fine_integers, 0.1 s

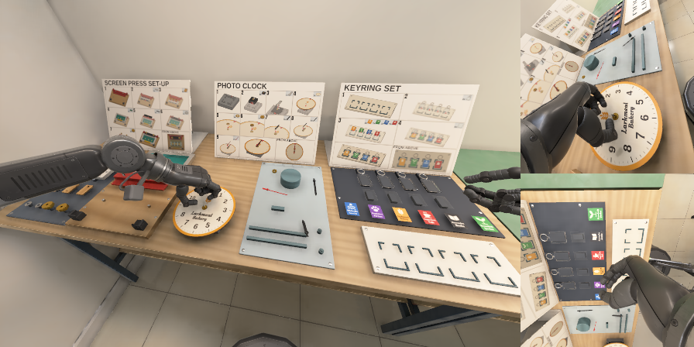R 498 -378 973, 56 67 -50, -32 -38 -87, 10, tips 15 35 124, 23 59 125, 6 59 125, -10 41 66, -22 39 60. L 453 241 861, 1 -3 -100, -51 86 -3, 14, tips 17 -26 107, 18 -67 108, 6 -44 74, -10 -42 64, -22 -39 58. Base. Head 10 32. Camera 174 15 1253, 72 15 -68, 17 -99 -3
49755,-37793,97310,-19948,7185,-4205,958,1507,3451,12430,2321,5902,12520,590,5916,12500,-1019,4054,6562,-2159,3933,5955,45294,24092,86142,-8250,30293,-489,1444,1738,-2604,10658,1766,-6732,10756,646,-4364,7385,-1011,-4159,6430,-2153,-3861,5838,0,0,0,1728,5586

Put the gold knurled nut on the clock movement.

49748,-37794,97321,-19941,7190,-4203,924,1520,3479,12432,2320,5908,12520,592,5922,12497,-1023,4028,6610,-2134,3944,5957,47329,22434,87623,-9791,29809,-472,1466,1733,-2529,10661,1767,-6739,10752,647,-4387,7313,-1011,-4060,6506,-2142,-3946,5916,1,0,-1,1716,5590
